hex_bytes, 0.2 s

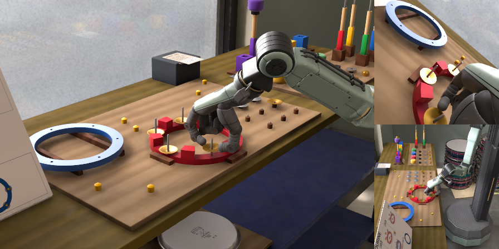R 61 499 1019, 1 100 0, -80 0 60, 19, tips 23 29 129, 23 82 130, 8 53 79, -13 50 70. Camera 1320, 0 40 92, 100 -1 0

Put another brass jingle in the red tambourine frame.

80280088B800800800F6E800800800800800800800800800800800800
